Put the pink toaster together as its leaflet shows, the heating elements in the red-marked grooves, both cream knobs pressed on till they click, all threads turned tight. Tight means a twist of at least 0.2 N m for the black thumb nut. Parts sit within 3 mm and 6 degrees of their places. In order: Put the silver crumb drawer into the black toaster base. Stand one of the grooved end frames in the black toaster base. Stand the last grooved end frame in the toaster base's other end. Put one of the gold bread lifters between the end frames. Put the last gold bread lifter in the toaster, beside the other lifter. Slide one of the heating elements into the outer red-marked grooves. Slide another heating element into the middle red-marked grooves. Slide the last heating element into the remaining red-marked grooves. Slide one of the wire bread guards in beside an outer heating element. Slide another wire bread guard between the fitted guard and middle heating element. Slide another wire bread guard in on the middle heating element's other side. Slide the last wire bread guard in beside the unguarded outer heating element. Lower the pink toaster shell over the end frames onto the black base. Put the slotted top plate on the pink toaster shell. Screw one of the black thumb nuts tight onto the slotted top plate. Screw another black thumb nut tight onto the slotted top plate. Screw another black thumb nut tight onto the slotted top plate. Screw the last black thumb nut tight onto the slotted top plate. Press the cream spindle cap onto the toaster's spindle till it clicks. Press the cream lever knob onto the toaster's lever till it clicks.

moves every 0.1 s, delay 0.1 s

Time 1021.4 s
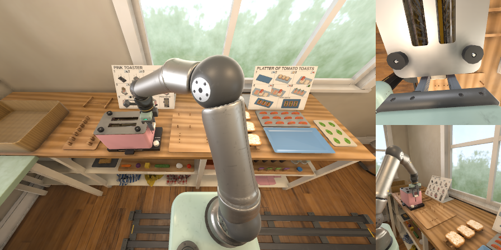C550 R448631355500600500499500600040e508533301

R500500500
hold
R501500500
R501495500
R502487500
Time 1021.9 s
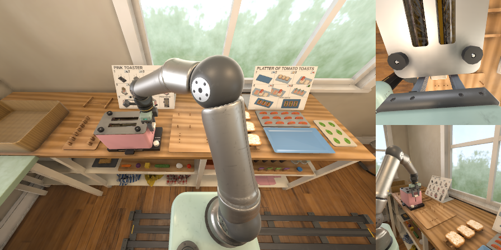C550 R448630355500600500499500600050e509532300

R503478500
R504472499
R512469494
R520469489
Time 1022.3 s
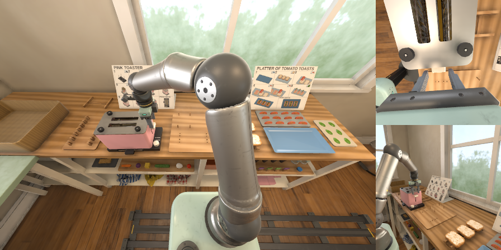C550 R450620355500600500499500600050e512529295

R522473488
R519479490
R513486493
R508492496
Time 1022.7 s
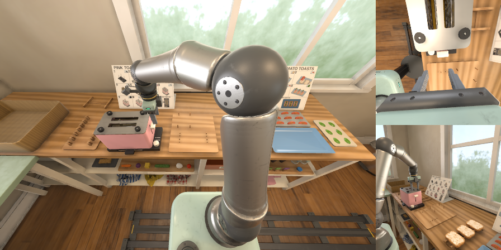C550 R459609350500600500499500600050e518524286

R503497498
R501499499
hold
hold
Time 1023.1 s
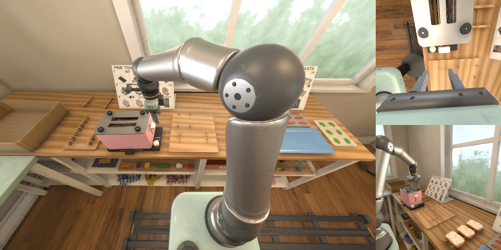C550 R460608349500600500499500600050e518523285

hold
hold
hold
hold
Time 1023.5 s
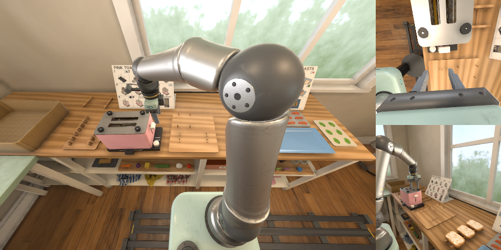C550 R460608349500600500499500600050e518523285

hold
hold
hold
hold
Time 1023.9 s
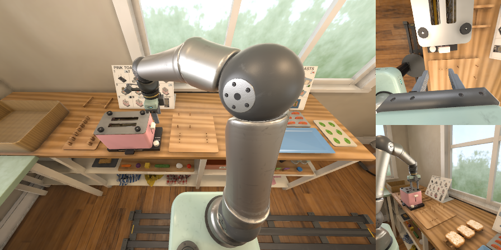C550 R460608349500600500499500600050e518523285

done
